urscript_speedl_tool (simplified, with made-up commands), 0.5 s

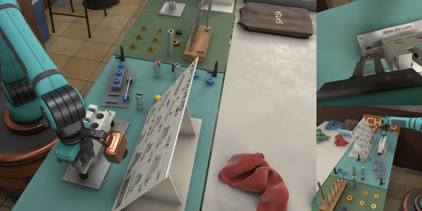R -214 699 474, 0 100 0, 26 0 97, 24. Camera 1572, 0 70 71, 100 0 0

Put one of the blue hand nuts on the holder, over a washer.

speedl(in_tool([-0.010, 0.029, -0.179, 0.00, 0.00, -0.03]), a=5)
rq_move(148)
